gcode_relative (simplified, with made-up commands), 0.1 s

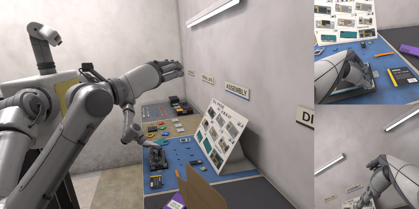R 508 -222 552, 36 90 -24, 88 -24 41, 104, tips 9 -10 133, 25 112 135, 7 113 135, -11 113 131. L 436 112 22, 3 -50 -87, -98 -18 7, 0, tips 18 -41 123, 19 -60 124, 7 -48 72, -11 -46 64. Base. Camera 512 -777 628, -4 96 -28, 99 0 -13

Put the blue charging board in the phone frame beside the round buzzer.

T2 G91 G1 X-0.4 Y-0.6 Z-0.2 A1.3 B0.4 C0.0 S0.0
